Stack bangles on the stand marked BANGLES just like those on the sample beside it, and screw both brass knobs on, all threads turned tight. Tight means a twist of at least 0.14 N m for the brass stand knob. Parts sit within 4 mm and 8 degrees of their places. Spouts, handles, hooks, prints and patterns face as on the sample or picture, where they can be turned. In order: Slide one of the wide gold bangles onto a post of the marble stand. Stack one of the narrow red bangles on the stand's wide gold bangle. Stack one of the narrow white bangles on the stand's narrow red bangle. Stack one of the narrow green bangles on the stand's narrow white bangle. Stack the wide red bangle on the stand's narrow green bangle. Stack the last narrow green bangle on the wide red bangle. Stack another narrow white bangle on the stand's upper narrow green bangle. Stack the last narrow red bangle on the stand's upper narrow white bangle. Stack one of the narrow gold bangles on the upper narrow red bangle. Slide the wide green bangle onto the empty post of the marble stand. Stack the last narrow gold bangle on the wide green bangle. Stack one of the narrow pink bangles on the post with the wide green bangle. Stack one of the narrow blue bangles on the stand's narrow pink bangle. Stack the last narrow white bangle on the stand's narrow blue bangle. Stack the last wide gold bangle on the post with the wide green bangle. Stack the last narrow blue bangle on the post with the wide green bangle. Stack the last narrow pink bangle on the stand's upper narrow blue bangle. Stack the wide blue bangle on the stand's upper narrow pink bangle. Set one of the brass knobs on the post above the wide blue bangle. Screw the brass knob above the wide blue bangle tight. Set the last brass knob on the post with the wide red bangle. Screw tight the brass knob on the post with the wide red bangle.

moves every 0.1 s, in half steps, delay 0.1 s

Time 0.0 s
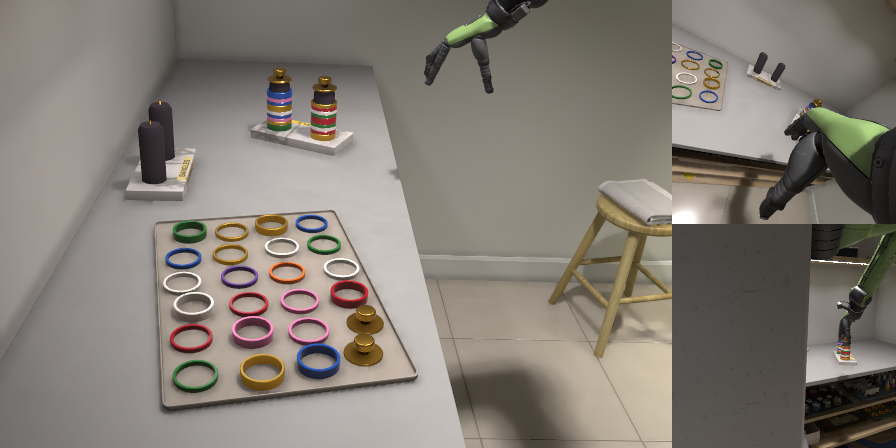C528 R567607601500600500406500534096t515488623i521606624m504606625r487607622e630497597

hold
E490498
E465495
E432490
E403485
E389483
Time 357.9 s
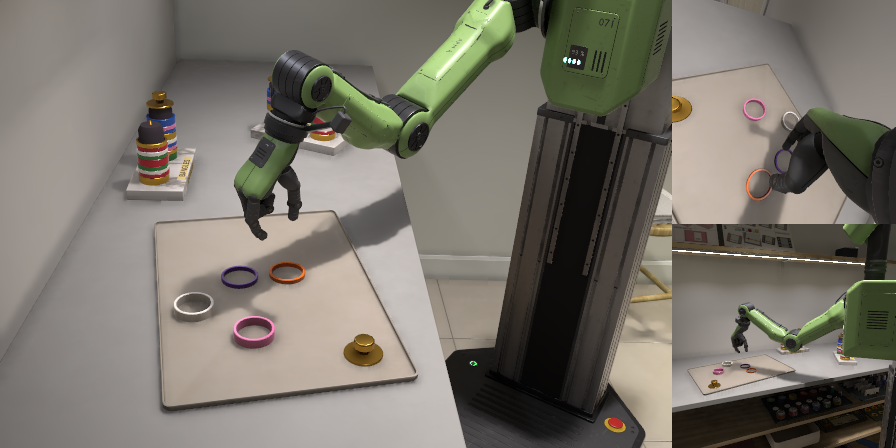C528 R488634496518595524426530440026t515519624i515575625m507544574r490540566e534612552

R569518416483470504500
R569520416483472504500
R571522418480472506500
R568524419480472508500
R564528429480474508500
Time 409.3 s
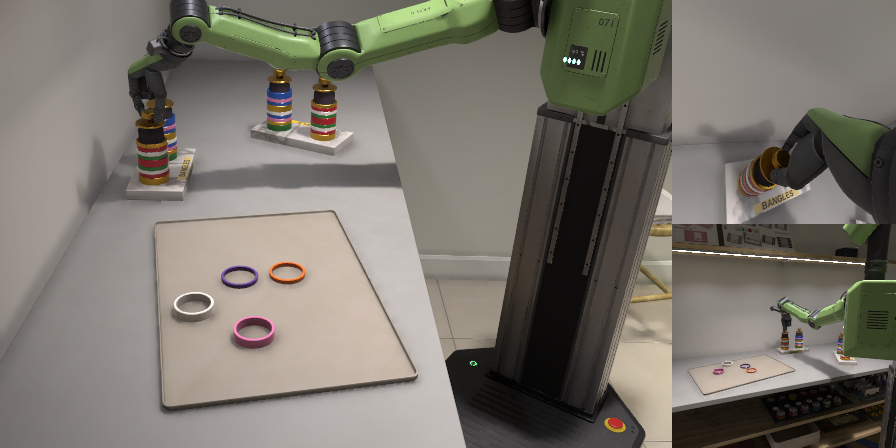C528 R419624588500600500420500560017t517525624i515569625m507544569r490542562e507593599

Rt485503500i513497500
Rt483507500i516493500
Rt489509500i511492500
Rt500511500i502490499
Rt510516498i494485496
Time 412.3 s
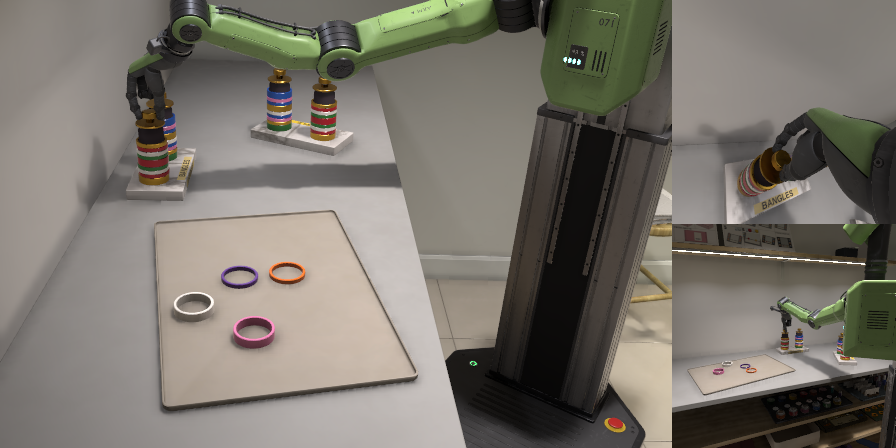C528 R419624588500600500420500560006t503532625i529561625m507544569r490542562e507593599

Rt515517494i493485493
Ri494484494
Rt512520493i495483494
Rt511521493
Rt504501499i497501500
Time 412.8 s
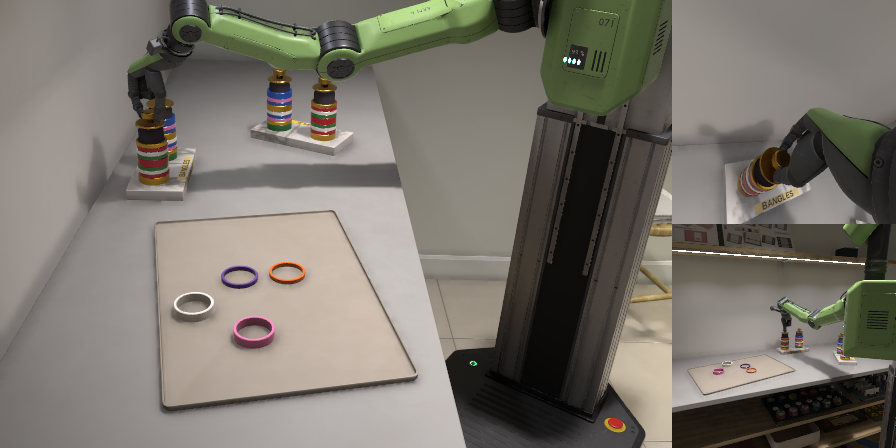C528 R419624588500600500420500560013t513527625i517566625m507544569r490542562e507593599

Rt502498499i499503500
Rt501497499i499505500
Rt498498500i502503500
Rt491499500i508501500
Rt484504500i514496500
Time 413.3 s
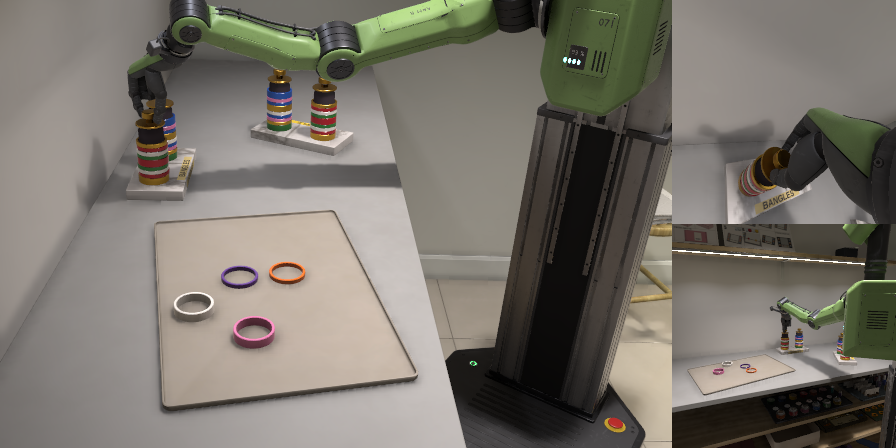C528 R419624587500600500420500560018t516524624i515571625m507544569r490542562e507593599

Rt484508500i515493500
Rt491509500i509492499
Rt502512499i500489498
Rt511516498i493485496
Rt513517498i491483495
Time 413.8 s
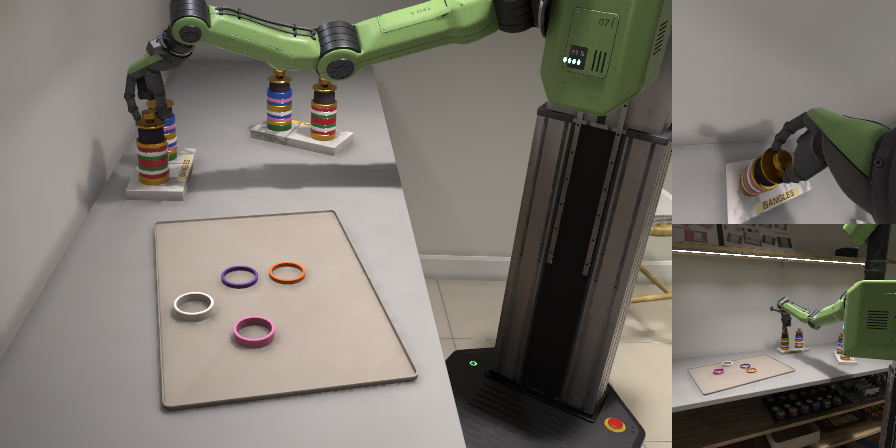C528 R419624587500600500420500560007t498532625i532563625m507544569r490542562e507593599

Rt515511499i493487496
Rt515511498i493487495
Rt516512497i493487494
Rt515514496i492487494
Rt515516495i492486494
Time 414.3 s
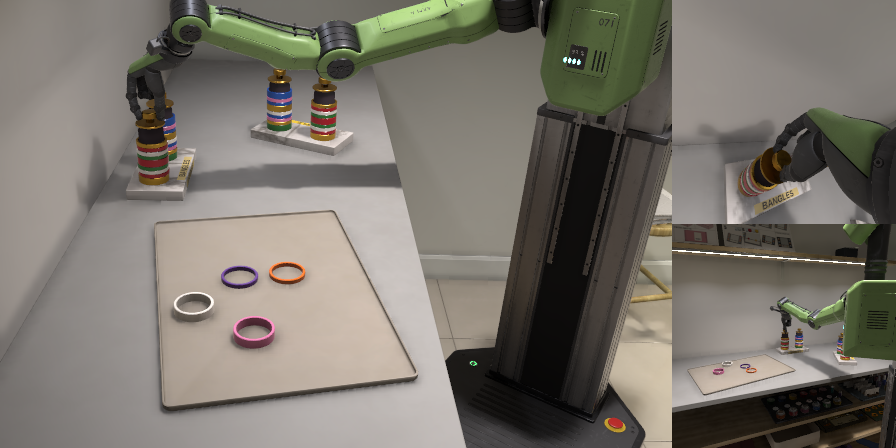C528 R419624588500600500420500560007t504531625i528562625m507544569r490542562e507593599

Rt515517494i493485494
Rt513519494i495483494
Rt511520493i497482494
Rt509521493
Rt503500499i499502500
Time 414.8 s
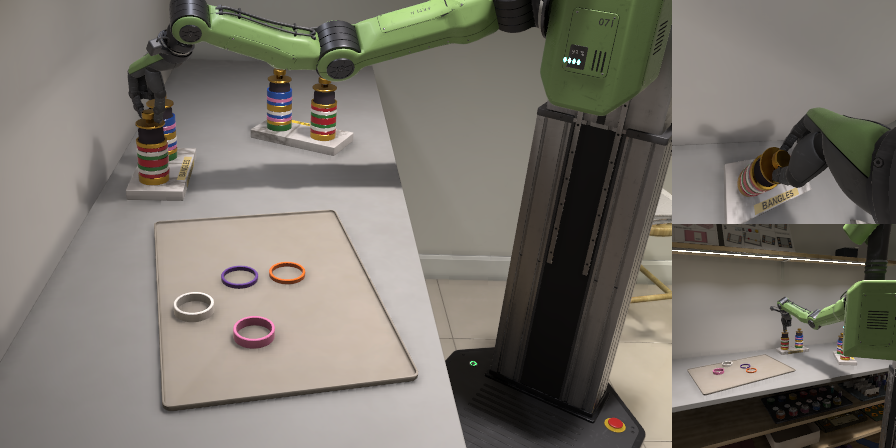C528 R419624588500600500420500560013t514527625i516566625m507544569r490542562e507593599

Rt500497499i499505500
Rt499497500
Rt493498500i505502500
Rt486502500i512498500
Rt483507500i516494500
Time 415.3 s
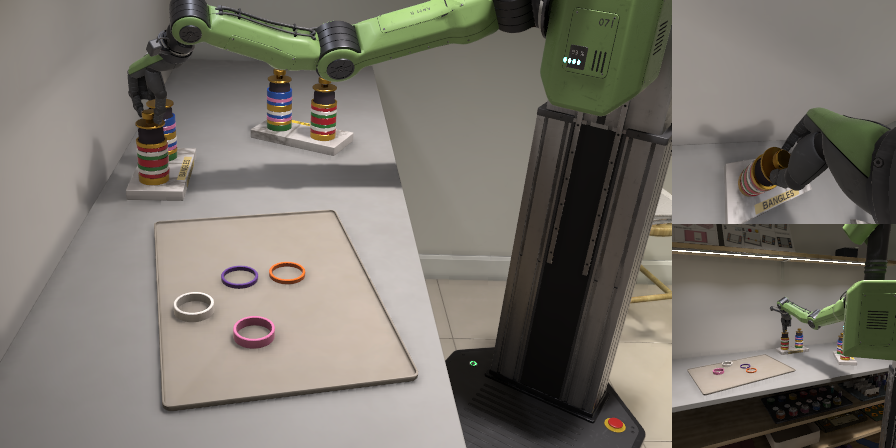C528 R419624587500600500420500560019t515524625i516571625m507544569r490542562e507593599

Rt487509500i512492500
Rt498510500i504491499
Rt508514499i495486497
Rt513517497i491483494
Rt516511498i493487495
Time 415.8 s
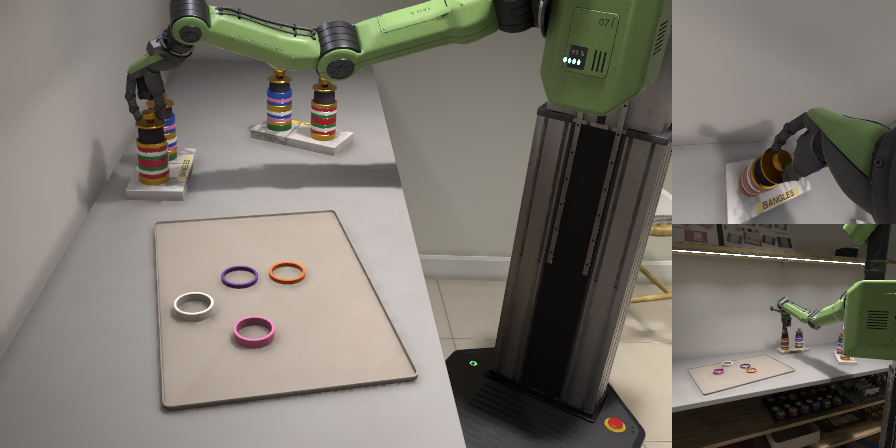C528 R419624587500600500420500560003t500534625i531560625m507544569r490542562e507593599

Ri493487495
Rt516512498i493487495
Rt515514496i492487494
Rt515516495i492486494
Rt515517494i493485493
